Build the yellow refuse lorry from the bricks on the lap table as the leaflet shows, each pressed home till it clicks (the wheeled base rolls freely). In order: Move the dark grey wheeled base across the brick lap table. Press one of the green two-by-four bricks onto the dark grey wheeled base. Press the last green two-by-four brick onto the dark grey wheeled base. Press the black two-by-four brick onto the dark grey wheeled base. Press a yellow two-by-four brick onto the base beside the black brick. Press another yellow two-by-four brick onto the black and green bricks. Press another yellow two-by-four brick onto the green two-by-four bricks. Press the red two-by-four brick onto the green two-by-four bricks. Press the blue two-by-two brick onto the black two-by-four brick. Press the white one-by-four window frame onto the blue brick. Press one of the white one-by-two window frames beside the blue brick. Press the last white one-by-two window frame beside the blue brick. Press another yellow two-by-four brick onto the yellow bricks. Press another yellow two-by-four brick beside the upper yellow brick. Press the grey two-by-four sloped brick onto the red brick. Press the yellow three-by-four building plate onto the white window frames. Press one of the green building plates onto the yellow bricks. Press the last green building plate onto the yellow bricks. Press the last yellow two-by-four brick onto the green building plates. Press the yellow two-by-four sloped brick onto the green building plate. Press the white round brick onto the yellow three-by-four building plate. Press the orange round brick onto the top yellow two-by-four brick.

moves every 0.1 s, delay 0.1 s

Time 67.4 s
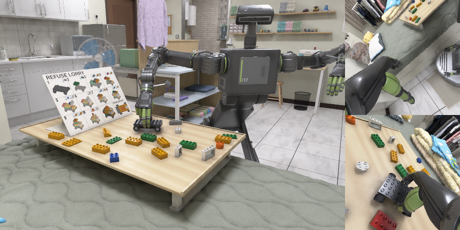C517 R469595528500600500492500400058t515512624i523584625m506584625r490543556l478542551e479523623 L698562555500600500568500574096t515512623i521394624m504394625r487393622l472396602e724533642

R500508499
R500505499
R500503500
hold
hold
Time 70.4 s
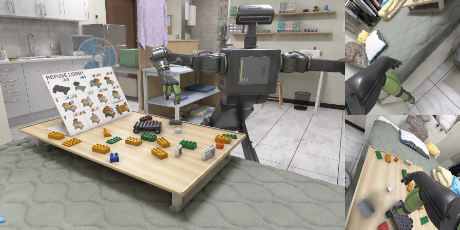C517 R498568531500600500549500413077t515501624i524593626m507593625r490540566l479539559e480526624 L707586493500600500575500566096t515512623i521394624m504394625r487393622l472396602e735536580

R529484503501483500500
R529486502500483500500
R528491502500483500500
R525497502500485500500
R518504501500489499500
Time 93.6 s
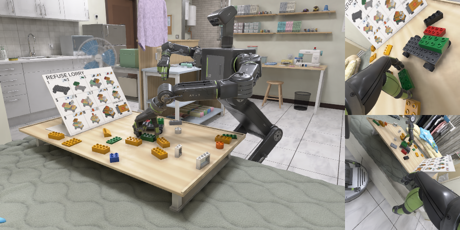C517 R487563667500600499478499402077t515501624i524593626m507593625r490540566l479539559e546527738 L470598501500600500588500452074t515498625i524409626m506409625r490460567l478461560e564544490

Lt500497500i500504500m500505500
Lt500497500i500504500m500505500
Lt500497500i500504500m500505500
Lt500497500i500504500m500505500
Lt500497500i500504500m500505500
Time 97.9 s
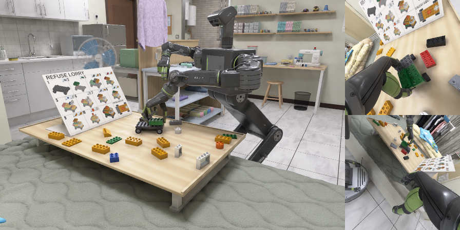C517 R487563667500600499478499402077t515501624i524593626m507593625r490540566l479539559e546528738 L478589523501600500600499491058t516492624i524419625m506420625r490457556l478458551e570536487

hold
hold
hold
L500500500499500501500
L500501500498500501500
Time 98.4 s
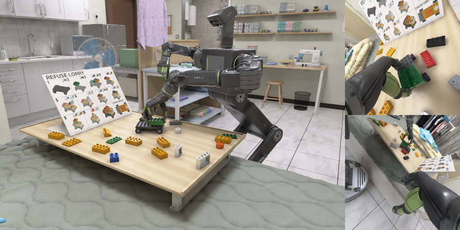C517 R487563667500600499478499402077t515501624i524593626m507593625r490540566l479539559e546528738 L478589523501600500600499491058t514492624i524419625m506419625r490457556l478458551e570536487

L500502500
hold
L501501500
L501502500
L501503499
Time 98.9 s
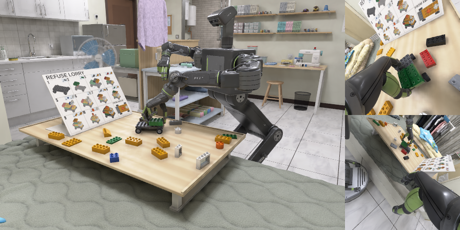C517 R487563667500600499478499402077t515501624i524593626m507593625r490540566l479539559e546528738 L478590524500600499600500491058t514492624i524419625m506419625r490457556l478458551e570536487

L501504499
L501507499t503466494
L502509499
hold
hold
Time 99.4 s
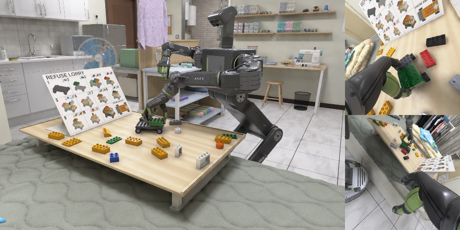C517 R488563668500600499478499402077t515501624i524593626m507593625r490540566l479539559e546528738 L478590524499600498600501491058t514492624i524419625m506420625r490457556l478458551e570537487

hold
hold
hold
L501504498500500500500t504469495i499515498m500517496e500497500
L501500497t503471496i499514498m500516496
L500499497t503473496i499513498m500515496
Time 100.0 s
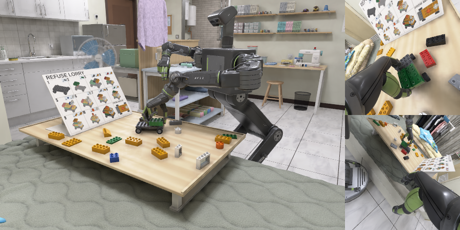C517 R488563668500600499478499402077t515501624i524593626m507593625r490540566l479539559e546527738 L478590524499600498600500491058t515492624i524419625m506420625r490457556l478458551e570536487

L500498497t501474497m500514497
L500498497499500501500i499512499
Lt501475497
Li499511499m500513497
hold
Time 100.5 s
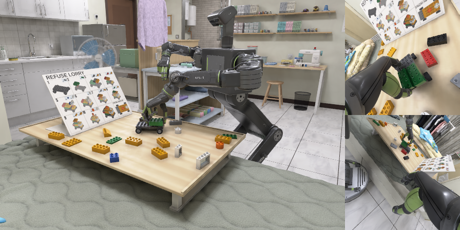C517 R487563667500600499478499402077t515501624i524593626m507593625r490540566l479539559e546527738 L478589523499600497600501491058t516493624i524419625m506420625r490457556l478458551e570535487

Lt500476497
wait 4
L501499501501500499500
L501498501502500499500
L500498501
L500499501501500499500
hold
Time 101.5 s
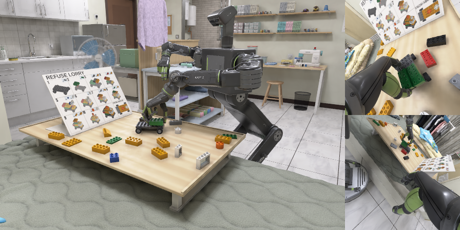C517 R487563667500600499478499402077t515501624i524593626m507593625r490540566l479539559e546527738 L478589523500600499600500491058t516493624i524419625m507420625r490457556l478458551e570535487

hold
L501499499
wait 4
L500500499500499501500
hold
hold
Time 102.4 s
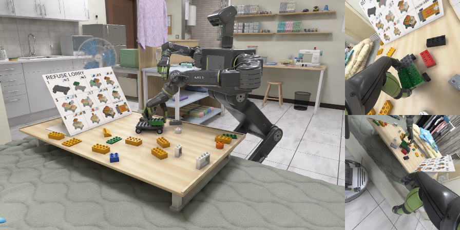C517 R487563667500600499478499402077t515501624i524593626m507593625r490540566l479539559e546527738 L478589523500600500600500491058t516493624i524419625m507420625r490457556l478458551e570535487

hold
L500500500
L500501501
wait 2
L501501500
L501502499
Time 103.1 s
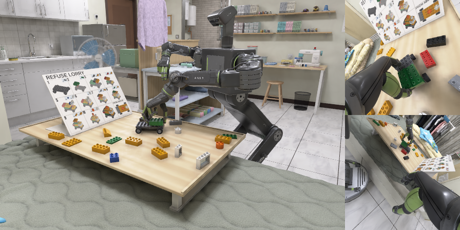C517 R487563667500600499478499402077t515501624i524593626m507593625r490540566l479539559e546527738 L478589524500600500600500492058t516493624i524419625m507420625r490457556l478458551e570536487

L501503499
L501504499
L501506499
L502508499
hold
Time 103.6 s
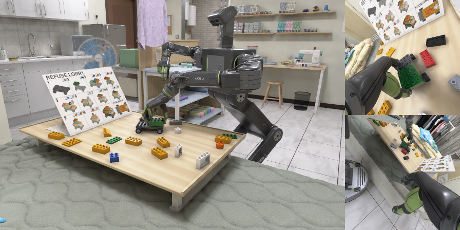C517 R488563668500600499478499402077t515501624i524593626m507593625r490540566l479539559e546527738 L478590524499600500600501492058t515493624i524419625m506420625r490457556l478458551e570536487

hold
Lt502476498m499512497
hold
hold
L501504498t501488500i500505500m500506499
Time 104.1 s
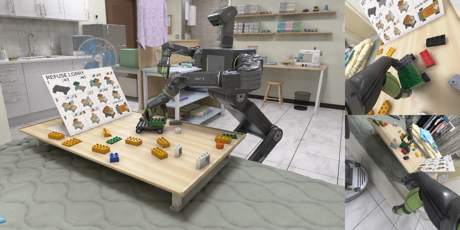C517 R488563668500600499478499402077t515501624i524593626m507593625r490540566l479539559e546527738 L478590524499600499600501492058t515493624i524420625m506420625r490457556l478458551e570536487

L501500498500500500500t500499500i501500500m501500500
Lt500502500i500498500m500498500
Lt500504500i500496500m500496500
Lt500505500i499491500m500491500r500501502l500501501
L500498499t500503500r500504503l501502505
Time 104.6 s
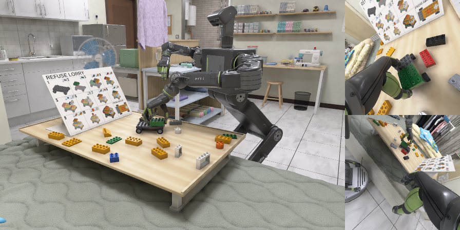C517 R487563667500600499478499402077t515501624i524593626m507593625r490540566l479539559e546527738 L478590524499600499600501492064t516496624i524417625m506418625r490457556l478458551e571536486

L500491499t500499500i500496500r500501505l500501503
L500484499t499492500i500506500m500507500r500501509l501502507
L501483500500499500500t499486500i500512500m500512500r500500507
L502487500501499500500t500487500i500511500m500512500
L502493500t500488500i500512500m500512500
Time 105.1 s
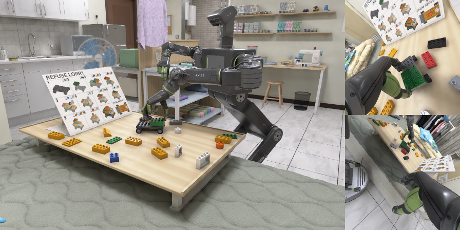C517 R487563667500600499478499402077t515501624i524593626m507593625r490540566l479539559e546527738 L478585523499600499600501492060t515491624i524417626m506417625r490460565l479461559e571534486

L502497500500499500500t500490500i500511500m500510500
Lt500492500i500506500m500504500
Lt500498500i500503500m500503500
Lt500498500
Lt500495499i500505499m500504499r500500499l500500499
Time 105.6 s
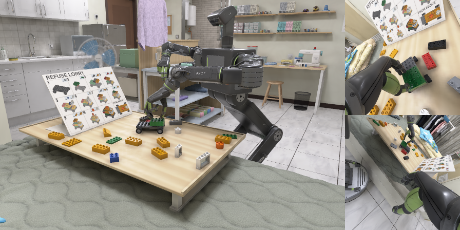C517 R487563667500600499478499402077t515501624i524593626m507593625r490540566l479539559e546527738 L479583524499600500600501493032t515477624i524430626m506430625r490460566l479461560e572534486

Lt500498500i500501500m500501500r500501500l500499500
Lt501493499i500503499m500503499r500500499l500500499
Lt500501501i500498501m500499501r500500501l501500500
Li500498500
Ll500500501
hold
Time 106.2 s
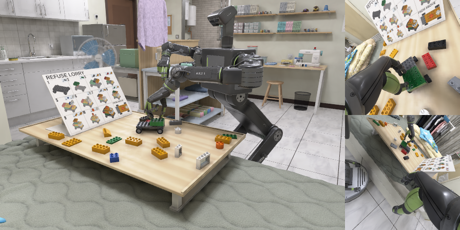C517 R487563667500600499478499402077t515501624i524593626m507593625r490540566l479539559e546527738 L479584524499600500600501493028t515474625i524432625m506432625r490460566l479461559e572534486

L500503500
L500506500
L501507499
L501506499
L502507499
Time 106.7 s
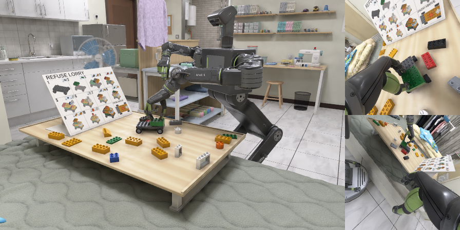C517 R487563667500600499478499402077t515501624i524593626m507593625r490540566l479539559e546527738 L479585524499600500600501493028t515475625i524431625m506432625r490460566l478461560e571535486

L502510499
L503513499t501501499m500499500
L504515499
L504517498t501501500
L503517498
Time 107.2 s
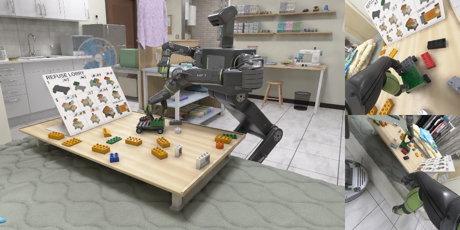C517 R488563668500600499478499402077t515501624i524593626m507593625r490540566l479539559e546527738 L479586524498600500600502494029t514475623i523431625m506432625r490460566l478461560e572535486

L503517498t501494500i500503500m500503500r500500498l500500499
Lt502487497i499506499m500506498r500500497l501500497
L503518498t502482496i499509498m500508497r500500497
L503517498t502487497m500505498r500500497l501499497
Lt501493499i500501501m500501501r500500497
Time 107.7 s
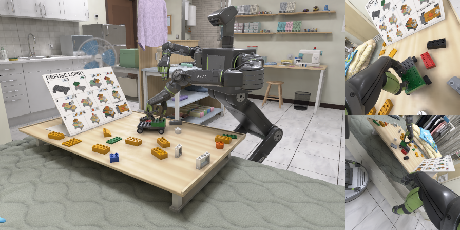C517 R488563668500600499478499402077t515501624i524593626m507593625r490540566l479539559e546527738 L479587524496600500600504493017t515469623i523436623m506438623r490460563l479461557e572536486

Lt500498499i500500501m500498501r500500497l501500498
Lt501500500i500499501m500497501r500500497l500500498
Lt500501500m500496501l500500498
Lt500502501i501497502r500499499l500499499
Lt500502501i501496502m500496502
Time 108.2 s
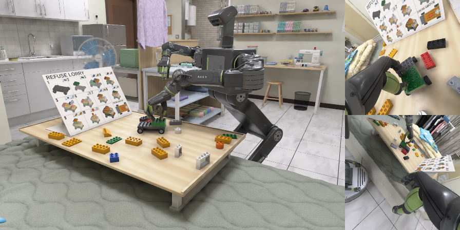C517 R488563668500600499478499402077t515501624i524593626m507593625r490540566l479539559e546527738 L479587524496600501600504493018t515470623i523437623m506438623r490460559l479460554e573536486

Lt500503501r500499502l500500502
Lm500495502r500500503
Li501495502l500501503
Lt500503500m500494502r500500502
L504516498r500500502
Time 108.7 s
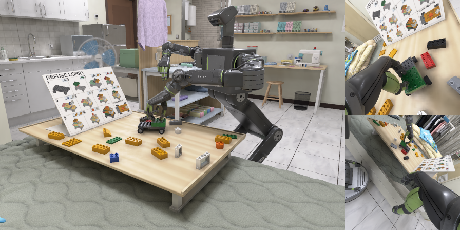C517 R488563668500600499478499402077t515501624i524593626m507593625r490540566l479539559e546527738 L479587524496600500600504493019t515471624i523437623m506437623r490460562l479460556e573536486

L504517498l500500501
L504518499t500502501
hold
Lr500500501l501500501
L504519498
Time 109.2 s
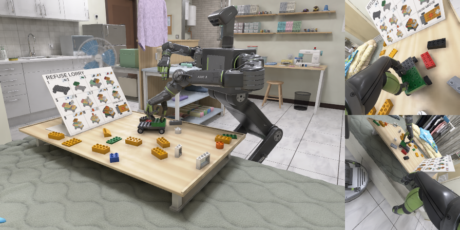C517 R488563668500600499478499402077t515501624i524593626m507593625r490540566l479539559e546527738 L479587524495600500600505494022t515473624i523437623m506436623r491460564l478461558e573536486

hold
Lt500502500
hold
hold
hold
R497492489500501500500 L503512498500500497500
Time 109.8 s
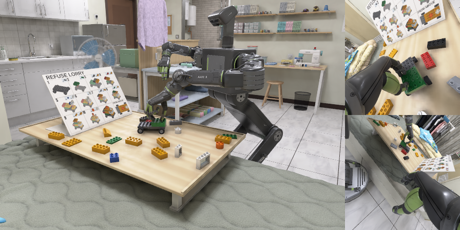C517 R488563668500600499478499402077t515501624i524593626m507593625r490540566l479539559e546527738 L479587524495600500600505493022t515473624i523437623m506436623r491460565l479461559e573536486

R494486478500503500500t500498500i500501500m500502500 L502507498500500498500e502498499
R491491465500505500500 L501503498500500499500e500498500
R489498455500507500500 L500500498500500500500i500495502r499500501l500500501e500498500
R488504450500508500500 L500497499t500501500m500497501
R488508450500508500500 L501492499i500496501r500500501
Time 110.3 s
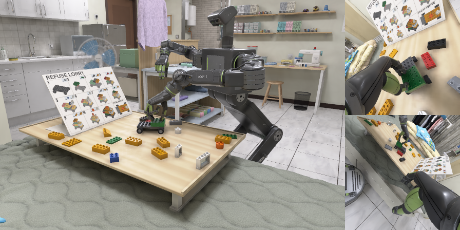C517 R484559654500600500471500404080t515499624i524594626m507594625r490540566l479539559e531526737 L479586524495600501600505493026t515474624i524433625m506432625r490460565l479461559e573535486

R489510450499508501500 L506484498i500499500m500499500
R489510450499508501500 L513477497500501500500i500501500
R489510451500508501500 L526474496500503499500m500501500
R489510451500508501500 L539475494500504499500
R489510450499508501500e451516451 L546479492500504499500
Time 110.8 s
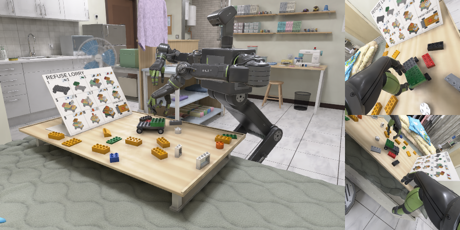C517 R478564630500600500459500409080t515499624i524594626m507594625r490540566l479539559e497533722 L483579523495600501600505492030t515475624i523431626m506430625r490460566l479461559e579532484

R489510450500508501500e457512450 L549483491500505499500
R489510451500507501500 L550486492500506499500
R489510452500507500500 L550486492501506499500
R489511452500508500500 L550487492501505499500
R488511452500508501500 L550486493500505499500
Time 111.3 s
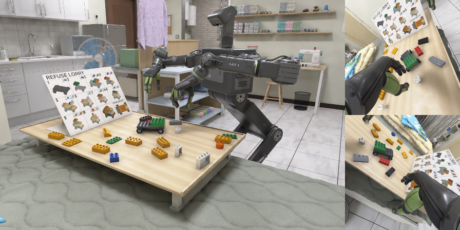C517 R471571600501600500446500416080t515499624i524594626m507594625r490540566l479539559e475540694 L511569518496600501598504482029t515475624i523431626m506431625r490460566l479461559e606530483

R489512453500508501500 L549486493500505498500
R489513454500508501500 L549486493500506498500
R489517458500507501500 L550486493500506499500
R491520464500506501500 L550486493500505499500
R493520476500504501500 L549487492500505498500e539511527
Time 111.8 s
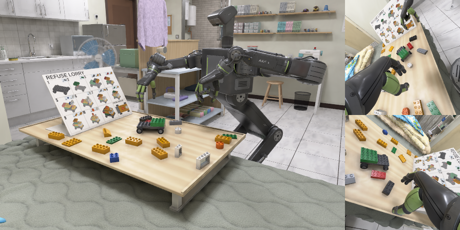C517 R464578573501600500434501425080t515499624i524594626m507594625r490540566l479539559e468546666 L538562513498600500596502472029t515475624i523431626m506431625r490460566l479461559e634531492

R496518488 L549488493500506498500e534514527
R497511497 L547493494501505499500
L543499494501505499500
L531506496
L518510498500502499500
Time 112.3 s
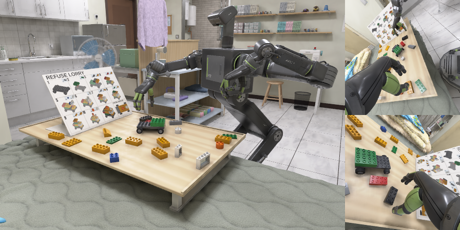C517 R462586566500600500431500427080t515499624i524594626m507594625r490540566l479539559e468550659 L564558508499600500593501463029t515475624i523431626m506431625r490460566l479461559e654538508

L508507499
hold
hold
hold
hold
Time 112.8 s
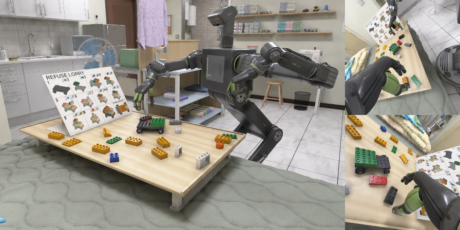C517 R462586566500600500431500427080t515499624i524594626m507594625r490540566l479539559e468550659 L569561508499600500592501462029t515475624i523431626m506431625r490460566l479461559e658539512

hold
hold
R500499502 L499499502
hold
R500499502
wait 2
R500509499
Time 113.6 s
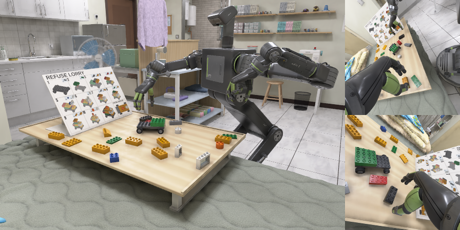C517 R462586567500600500431500427080t515499624i524594626m507594625r490540566l479539559e468549660 L569561508500600500592501462029t515475624i523431626m506431625r490460566l479461559e658539512

R501519498499499500500
R501527498499498500500
R500528498500498500500e503511501
R500523499
R500515500
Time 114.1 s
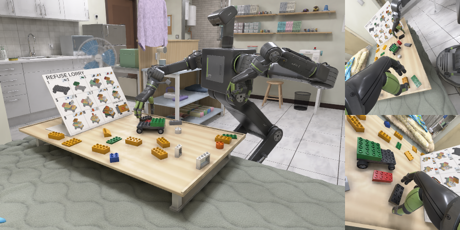C517 R463598565500600500433500425080t515499624i524594626m507594625r490540566l479539559e469555660 L569561508500600500592501462029t515475624i523431626m506431625r490460566l479461559e658539512

R500508501
hold
hold
Rt500505500i500496500m500495500
hold
Rt500505500m500495500
